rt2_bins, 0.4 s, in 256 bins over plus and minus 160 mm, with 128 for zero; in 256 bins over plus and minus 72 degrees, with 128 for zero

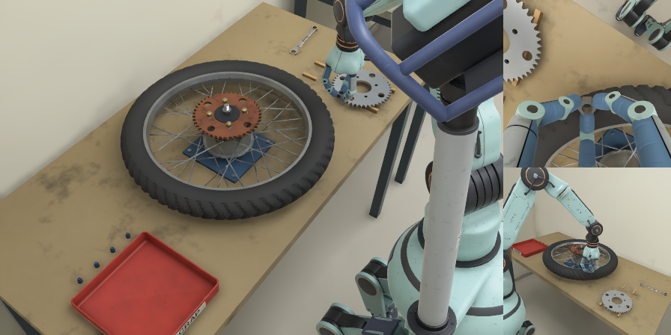R 371 -191 144, 0 0 -100, -6 100 0, 15, tips 0 -16 146, 14 8 146, -12 7 146. Base. Camera -168 777 1083, 44 -49 -75, -76 -66 -1

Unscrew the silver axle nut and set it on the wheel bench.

0 95 83 74 128 127 98 255 128 128 128 128 128 128 128 128 128 128 128 128
